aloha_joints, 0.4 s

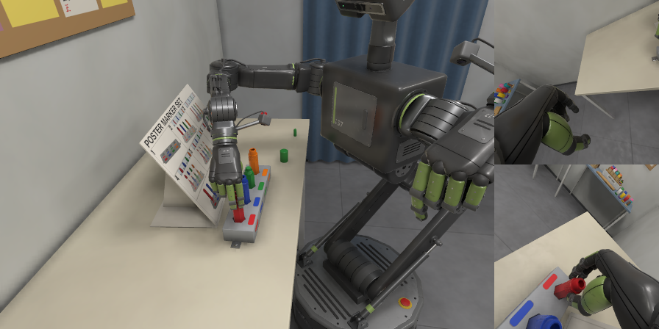R joints 99 25 -93 96 94 -53 6, 481 35 104, 0 0 -100, 41 91 0, 20, tips 14 29 124, 25 63 125, 7 64 125, -10 40 59, -21 40 54. L joints 131 88 -80 108 98 -103 18, 340 430 301, 0 0 -100, -100 9 0, 27, tips 15 -17 125, 15 -75 125, 6 -44 74, -10 -41 66, -21 -39 59. Torso joints 276. Base. Camera 700 627 599, -34 -78 -53, -89 44 -8
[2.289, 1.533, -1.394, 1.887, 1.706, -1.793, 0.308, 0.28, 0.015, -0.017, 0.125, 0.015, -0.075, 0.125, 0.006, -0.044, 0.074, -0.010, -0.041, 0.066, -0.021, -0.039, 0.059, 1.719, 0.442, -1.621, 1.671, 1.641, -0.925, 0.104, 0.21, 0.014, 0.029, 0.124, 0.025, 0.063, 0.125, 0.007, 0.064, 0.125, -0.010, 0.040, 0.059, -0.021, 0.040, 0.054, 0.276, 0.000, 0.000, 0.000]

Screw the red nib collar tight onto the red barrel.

[2.285, 1.541, -1.398, 1.896, 1.704, -1.784, 0.308, 0.28, 0.015, -0.017, 0.125, 0.015, -0.076, 0.125, 0.006, -0.044, 0.074, -0.010, -0.041, 0.065, -0.021, -0.039, 0.059, 1.788, 0.358, -1.682, 1.828, 1.176, -1.169, 1.143, 0.04, 0.018, 0.050, 0.117, 0.023, 0.054, 0.122, 0.006, 0.054, 0.122, -0.010, 0.041, 0.057, -0.021, 0.041, 0.051, 0.279, 0.000, 0.000, 0.000]
